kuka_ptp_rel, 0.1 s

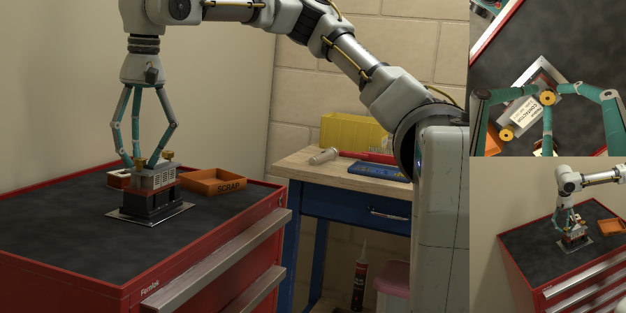R joints 133 38 -112 103 119 -88 55, 576 -170 118, 0 0 -100, 100 6 0, 33, tips 0 -23 199, 20 11 199, -20 11 199. Torso joints 296. Base. Camera 154 866 392, 22 -95 -22, -97 -24 7

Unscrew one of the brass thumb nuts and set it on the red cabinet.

GRIP(25.5)
